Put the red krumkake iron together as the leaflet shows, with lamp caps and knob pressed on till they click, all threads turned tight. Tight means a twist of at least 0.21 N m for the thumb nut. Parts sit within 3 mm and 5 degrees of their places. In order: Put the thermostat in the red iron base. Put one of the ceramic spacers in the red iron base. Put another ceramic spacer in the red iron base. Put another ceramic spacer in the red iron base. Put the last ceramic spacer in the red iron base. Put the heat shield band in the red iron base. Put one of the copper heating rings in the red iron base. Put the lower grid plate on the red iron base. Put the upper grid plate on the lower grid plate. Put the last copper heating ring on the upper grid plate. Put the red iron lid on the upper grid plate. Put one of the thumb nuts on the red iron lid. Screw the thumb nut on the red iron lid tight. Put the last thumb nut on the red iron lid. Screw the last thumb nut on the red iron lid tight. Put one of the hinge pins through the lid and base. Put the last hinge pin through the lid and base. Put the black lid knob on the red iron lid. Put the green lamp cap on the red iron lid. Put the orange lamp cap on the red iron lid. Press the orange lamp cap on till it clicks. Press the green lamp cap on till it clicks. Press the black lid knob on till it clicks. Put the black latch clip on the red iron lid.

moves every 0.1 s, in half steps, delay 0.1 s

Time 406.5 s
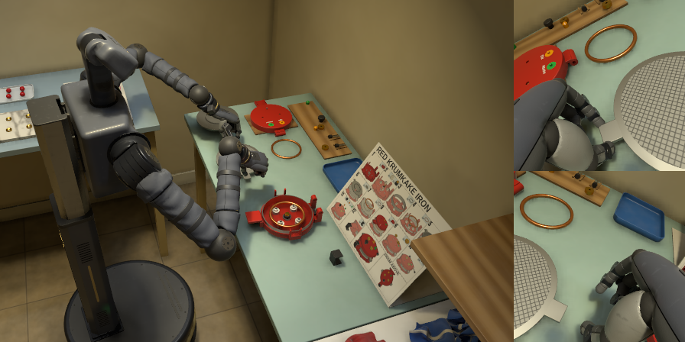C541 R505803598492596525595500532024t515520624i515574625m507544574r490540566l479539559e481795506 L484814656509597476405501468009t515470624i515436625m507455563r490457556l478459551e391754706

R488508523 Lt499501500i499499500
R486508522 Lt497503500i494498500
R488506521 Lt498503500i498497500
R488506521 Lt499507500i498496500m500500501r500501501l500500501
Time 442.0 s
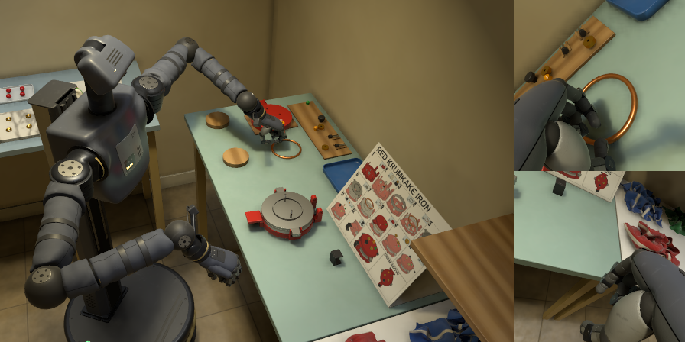C541 R484784467500600508600500497023t515520624i515574626m506543574r490540566l479539560e390743428 L524813652500600499402500479006t517470605i519440606m506457573r490460565l479461558e440740696

R432476421492508501500
R432476423492508501500 L500500500
R435478427494506501500
R442482434494506501500
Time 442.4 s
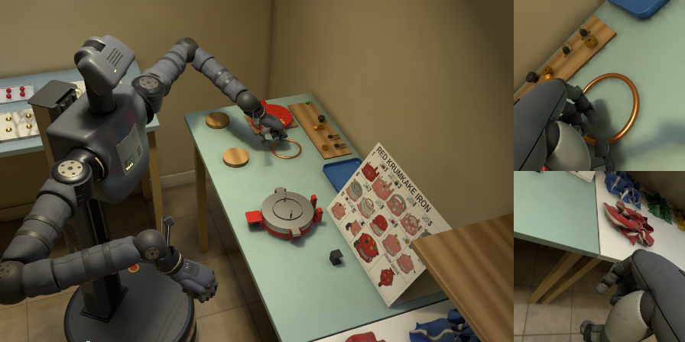C541 R467778448500600502600500490023t515520624i515574626m506543574r490540566l479539560e366739429 L524813652500600500402500479008t517470606i518437607m506457575r490460566l479461559e440740696

R456486448496506501500
R471490466498504500500
R486494484498502500500
R495498495
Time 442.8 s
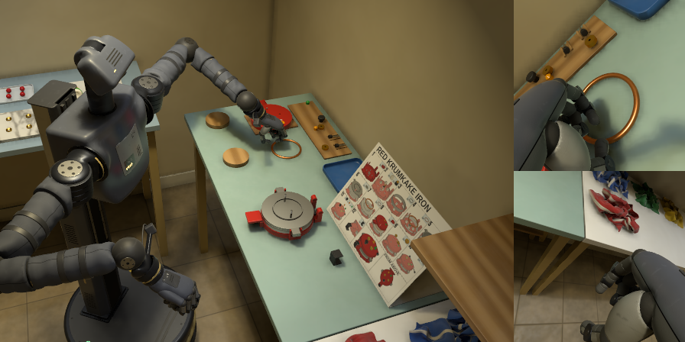C541 R460776440500600500599500487023t515520624i515574626m506543574r490540566l479539560e358738431 L524813652500600500402500479008t517470606i518437607m506457575r490460566l479461559e440740696

hold
hold
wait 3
R502500502
hold
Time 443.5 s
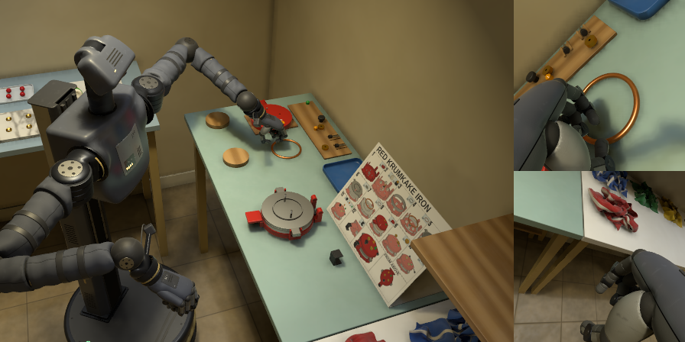C541 R460776440500600500599500487023t515520624i515574626m506543574r490540566l479539560e357738431 L524813652500600500402500479008t517470606i518437607m506457575r490460566l479461559e440740696

hold
hold
L500516498
L498532498
L498540498
